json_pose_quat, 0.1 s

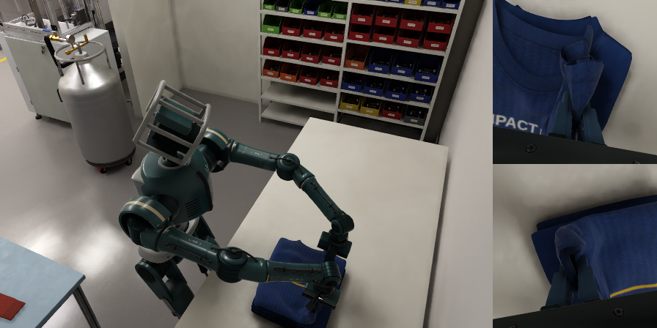R 596 -104 909, -14 0 -99, -99 -1 14, 9. L 584 107 911, -14 -1 -99, 99 2 -14, 8. Base. Camera 734 -873 2156, -34 70 -63, 91 42 -3
{"right": {"position": [0.596, -0.104, 0.909], "rotation": [0.049, 0.709, -0.702, -0.053], "gripper": 0.009}, "left": {"position": [0.584, 0.107, 0.911], "rotation": [0.045, -0.700, -0.711, 0.052], "gripper": 0.008}, "base": [0.000, 0.000, 0.000]}

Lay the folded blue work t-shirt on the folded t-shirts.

{"right": {"position": [0.598, -0.103, 0.906], "rotation": [0.046, 0.709, -0.702, -0.045], "gripper": 0.007}, "left": {"position": [0.586, 0.107, 0.907], "rotation": [0.043, -0.700, -0.711, 0.046], "gripper": 0.005}}
